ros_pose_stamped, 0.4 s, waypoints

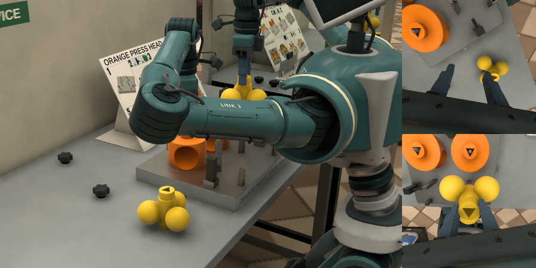R 311 -30 257, 0 0 -100, 25 -97 -1, 34. L 344 216 210, 0 0 -100, -71 71 0, 52. Base. Camera -236 1103 644, 47 -79 -40, -86 -52 1
right_pose: {position: {x: 0.3110, y: -0.0304, z: 0.2570}, orientation: {x: -0.992, y: -0.124, z: 0.002, w: 0.002}}
right_gripper: {position: 0.0341}
left_pose: {position: {x: 0.3442, y: 0.2164, z: 0.2096}, orientation: {x: -0.381, y: 0.924, z: -0.002, w: 0.000}}
left_gripper: {position: 0.0521}
base: {forward: 0.0000, left: 0.0000, turn_left: 0.000}

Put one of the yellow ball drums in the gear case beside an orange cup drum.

right_pose: {position: {x: 0.3104, y: -0.0306, z: 0.2049}, orientation: {x: -0.992, y: -0.127, z: 0.004, w: 0.004}}
right_gripper: {position: 0.0000}
left_pose: {position: {x: 0.3440, y: 0.2164, z: 0.2097}, orientation: {x: -0.382, y: 0.924, z: -0.002, w: 0.000}}
